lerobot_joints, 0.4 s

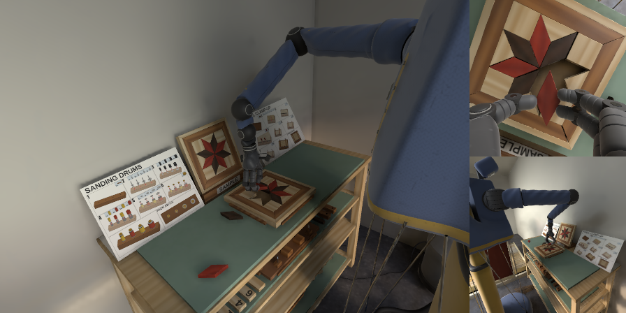R joints 92 33 -120 110 -64 -3 68, 638 -159 79, -9 -1 -100, -12 99 0, 32, tips 0 -29 159, 15 25 160, -15 25 161. Torso joints 886. Camera 133 752 773, 49 -74 -46, -86 -51 -10
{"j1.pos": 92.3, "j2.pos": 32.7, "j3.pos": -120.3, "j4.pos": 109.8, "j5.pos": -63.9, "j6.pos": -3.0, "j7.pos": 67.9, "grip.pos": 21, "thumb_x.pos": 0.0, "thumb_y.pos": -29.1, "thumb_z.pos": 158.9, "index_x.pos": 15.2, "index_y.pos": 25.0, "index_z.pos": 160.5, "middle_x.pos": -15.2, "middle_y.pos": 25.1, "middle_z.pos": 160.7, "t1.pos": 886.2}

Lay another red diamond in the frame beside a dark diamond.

{"j1.pos": 91.7, "j2.pos": 33.9, "j3.pos": -121.1, "j4.pos": 109.4, "j5.pos": -63.8, "j6.pos": -3.5, "j7.pos": 65.0, "grip.pos": 11, "thumb_x.pos": 0.0, "thumb_y.pos": -22.3, "thumb_z.pos": 156.5, "index_x.pos": 15.2, "index_y.pos": 20.0, "index_z.pos": 158.1, "middle_x.pos": -15.2, "middle_y.pos": 19.2, "middle_z.pos": 158.4, "t1.pos": 886.1}
